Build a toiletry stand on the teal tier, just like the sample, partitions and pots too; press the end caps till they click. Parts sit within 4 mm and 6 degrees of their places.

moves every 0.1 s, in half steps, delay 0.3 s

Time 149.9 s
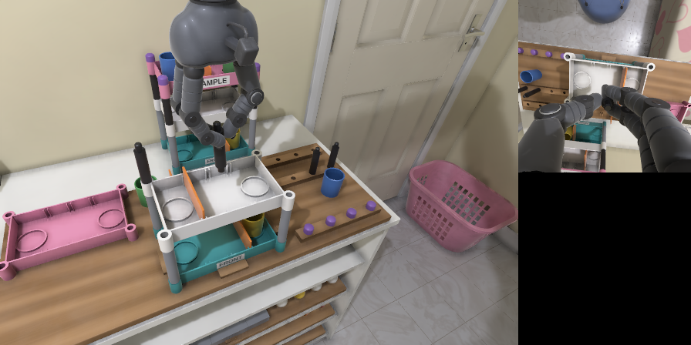C541 R489565348501600501412501453004t500486675i515510677m485514677e595455369

R457508441499502502500e447506487
R466510451e456510491
R475514466e467512497
R486522481e479518504
R495528491e487520512
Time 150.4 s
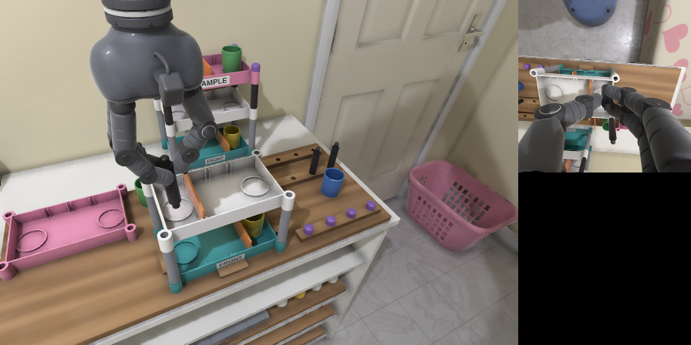C541 R475567329501600501410501457004t500486675i515510677m485514677e576454362

R500532496e490522513
R500524496
hold
hold
hold
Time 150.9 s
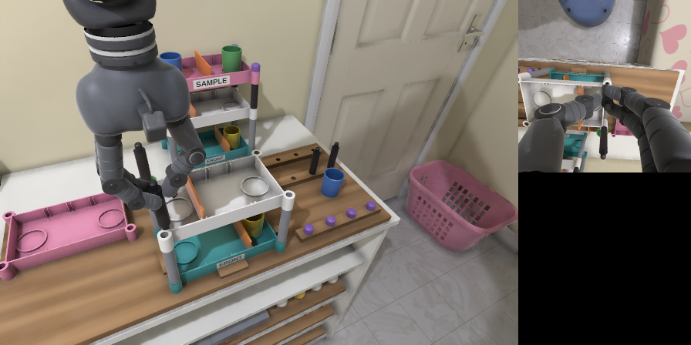C541 R472575326500600500410501457004t500486675i515510677m485514677e570457363

R501498498
hold
hold
R501500498
hold
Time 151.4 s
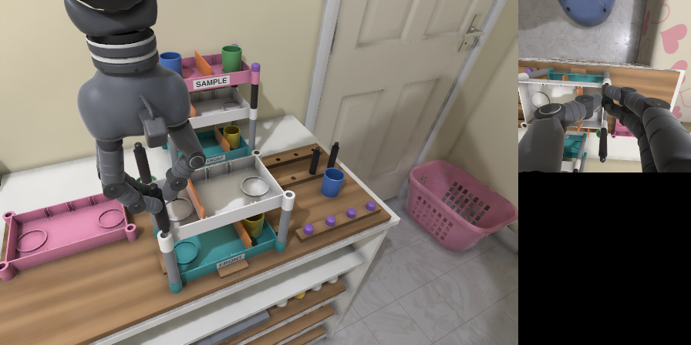C541 R472575326500600500410500457004t500486675i515510677m485514677e570458363

hold
hold
R502498496499500502500
R502502496498500506500
R502506496499500508500
R500506496
